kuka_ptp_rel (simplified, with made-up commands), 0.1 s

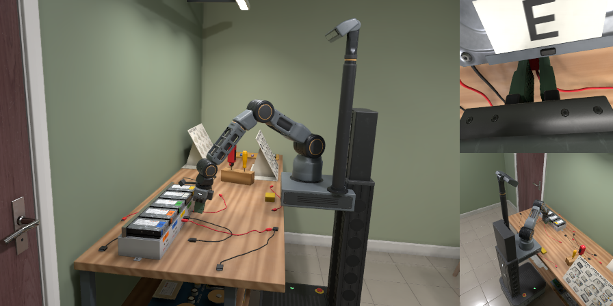R joints -31 53 89 -10 31 39, 529 261 49, 17 0 -99, 0 -100 0, 12. Torso joints 548. Base. Camera 216 1671 598, 13 -97 -20, -99 -14 3

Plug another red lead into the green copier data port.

PTP_REL {A1 0.11, A2 0.29, A3 -0.73, A4 0.13, A5 0.42, A6 -0.26}
GRIP(0.0)
